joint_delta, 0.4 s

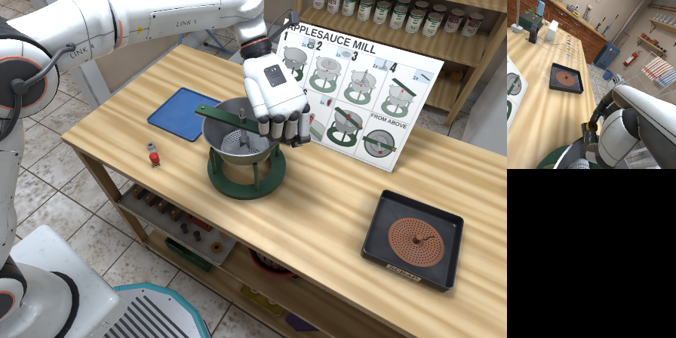R joints 5 32 74 -71 107 81, 650 -192 179, -1 -4 -100, -40 -92 4, 8, tips 25 46 154, 25 86 156, 9 64 89, -15 61 80, -31 59 73. Torso joints 462. Base. Camera 212 -464 729, 46 40 -79, 62 -79 -3

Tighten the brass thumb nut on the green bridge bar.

R523638276371849458492t501512495i502487493m500500500r500500500l501500500 B500500500
